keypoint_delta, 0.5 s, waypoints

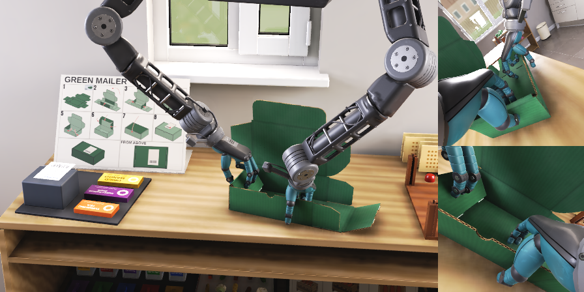R 205 849 1577, -12 99 1, 38 4 92, 62, tips 15 7 125, 23 80 125, 6 87 123, -10 40 65. L 65 805 1673, 15 99 -2, -96 15 23, 23, tips 16 -29 124, 23 -65 125, 6 -68 125, -10 -42 58. Base. Camera 867, 0 38 92, 100 -1 0

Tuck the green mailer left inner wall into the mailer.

R502511501498497495495503487t500500500i500503500m500496502r500500500 L526512496455491512424510516t501483495i500505499m500507498r500500499 B500500500
